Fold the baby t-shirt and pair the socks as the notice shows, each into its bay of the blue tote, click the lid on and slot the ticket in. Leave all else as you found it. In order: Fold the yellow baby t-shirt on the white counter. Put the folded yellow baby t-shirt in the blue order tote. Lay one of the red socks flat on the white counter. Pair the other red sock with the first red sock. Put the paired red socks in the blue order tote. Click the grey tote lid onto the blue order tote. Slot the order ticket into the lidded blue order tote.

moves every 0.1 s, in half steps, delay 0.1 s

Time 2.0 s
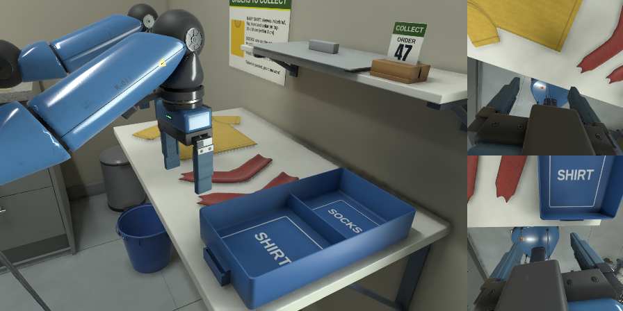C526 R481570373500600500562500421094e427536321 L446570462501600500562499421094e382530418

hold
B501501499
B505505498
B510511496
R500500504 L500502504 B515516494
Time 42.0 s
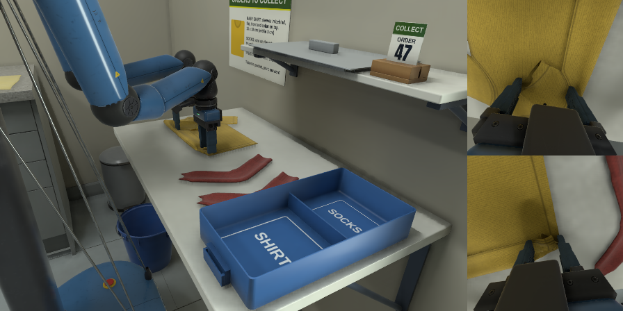C526 R482605480503600494546493412046e439548414 L462605531504600502412504453086e389551494

L502500500502502498500
hold
hold
hold
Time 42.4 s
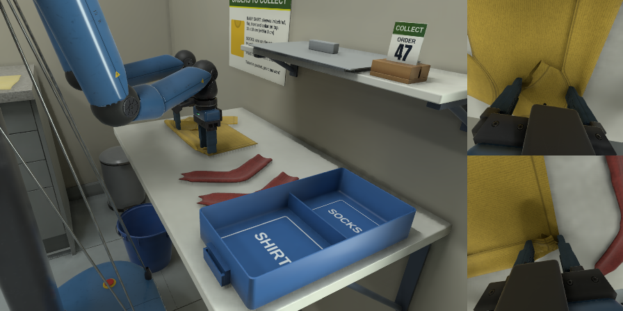C526 R482605480503600494546493412046e439548414 L463605531504600502412505453086e389551494

R500496500 L500496502
R500490500 L500490502
R502488500 L500488500
R500484500 L500486500
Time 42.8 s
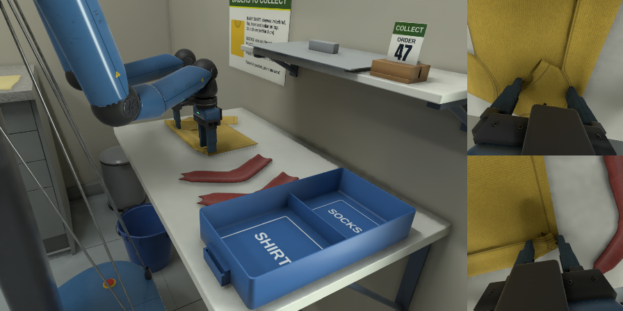C526 R482604479503600494546493412046e439548414 L463604531505600502412505453086e389551494

R500484500 L500484500
R500484500 L500484500500500500496
R502484502502500498500 L502484500
R504486504504500496495 L506484501498500502488
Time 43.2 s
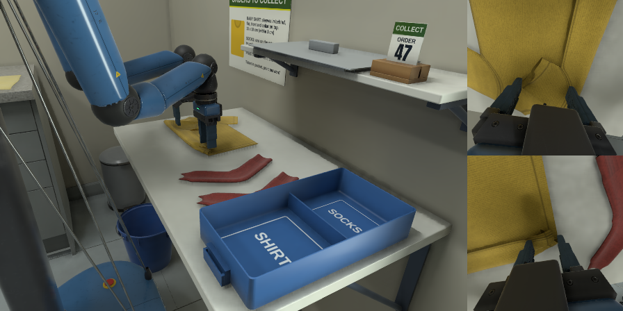C526 R482601479504600494546493412046e440548415 L463601531505600502412505453086e389551494

R513488507507500495500 L515484508
R524488513509498493492 L526484517498500502479
R532490518509498491500 L539484524
R541488525509500489500 L548486529498500504491
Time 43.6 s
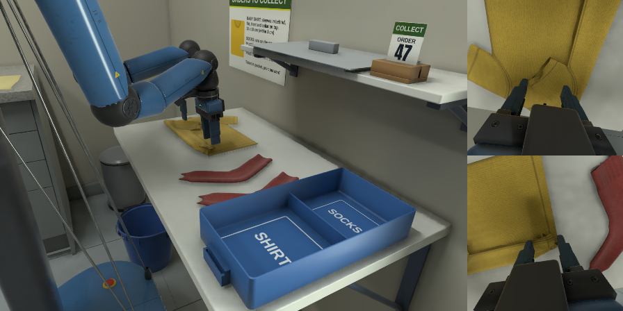C526 R486598482508600499547495412042e439548414 L467597534503600501412503453065e393550497

R547490527511500491497 L552486532
R548492529511500491493 L554488534500500502493
R545494527511500491500 L550492533500500502500
R541496523509498491500 L546494529500500502495
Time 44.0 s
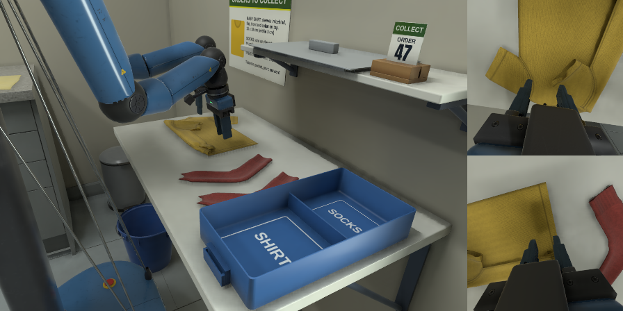C526 R496596488516599507547499412031e442547417 L479595541501600501412501453049e406546503

R537500520507500491500 L541496525
R534502518505500491497 L539500522500500500497
R532502518503500492500 L535502522
R530502519503500492500 L535504520500500498496
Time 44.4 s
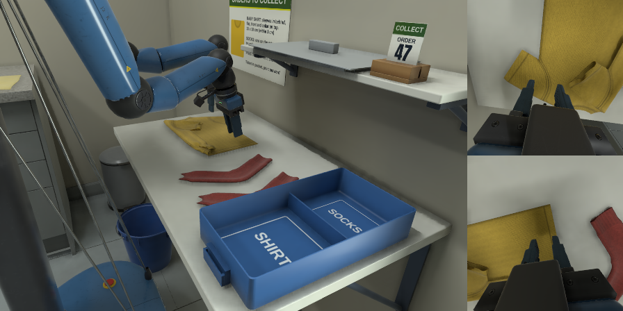C526 R504596492522597511547500412028e445546420 L488595546500600500412500453041e416540509

R528504517505500493500 L533504520
R526506515505500493497 L528506519500500500497
R526506513503500494500 L526506515
R523508511503500494500 L526508513
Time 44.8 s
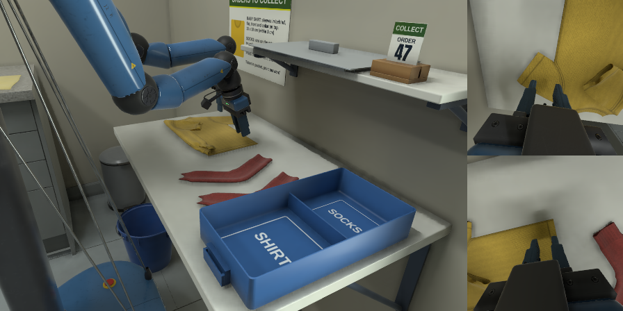C526 R511597496527595514547500412025e448544422 L495596550500600500412500453034e423535513

R521508512 L524508513
R517506510502500496500 L519506512
R511502505
L502500502500500500497
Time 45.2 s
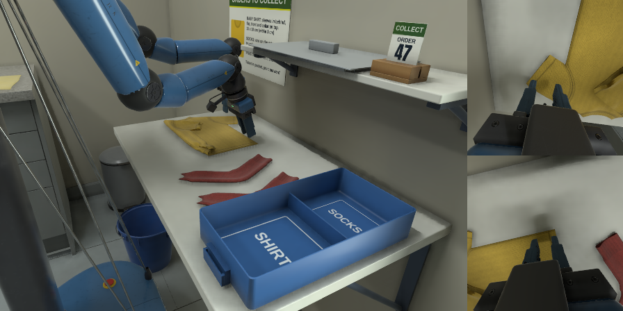C526 R515599498530594515547500412025e450543424 L499598553500600500412500453034e429530516

hold
hold
hold
hold
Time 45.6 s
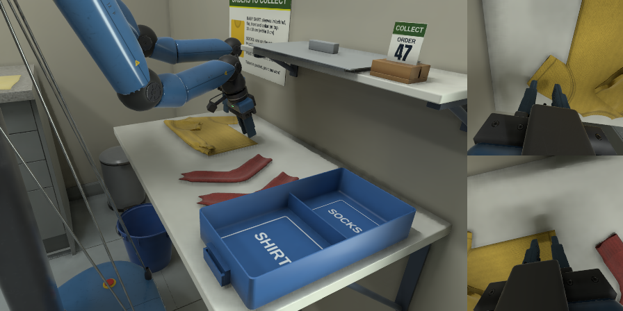C526 R515599498530594516547500412025e450543425 L499598553500600500412500453031e429529516

hold
R502502502 L500504500
R504506504498498502500 L500510500500498500500
R509508505498498504500 L500512502
R511510505499498506500 L500514502500496500500
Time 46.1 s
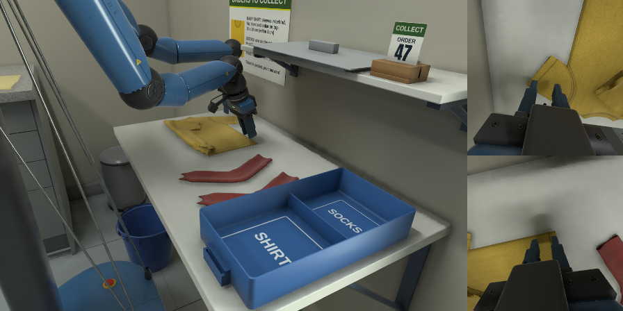C526 R516600498529595515548499412025e451543425 L500599553500600500412500453031e430529516

R511510505497498506500 L500516502
R509512505496496504500 L500518502502498500500
R509510507498496504500 L500516502502496498500
R509510505499498506500 L500514502
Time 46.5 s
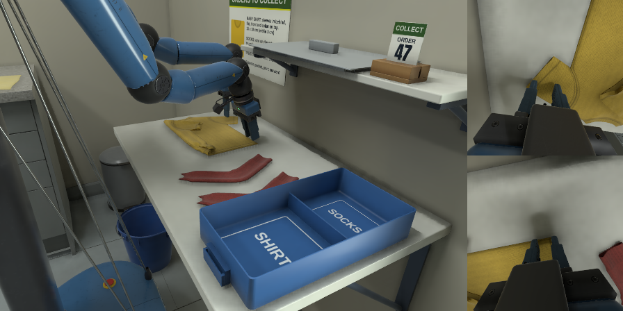C526 R518603500525596514550500413025e454540428 L500603554500600501413500451031e430528517

R508508503496498504500 L500512502500498500500
R506508503 L500510502
R502504504500498502500 L500506500
hold
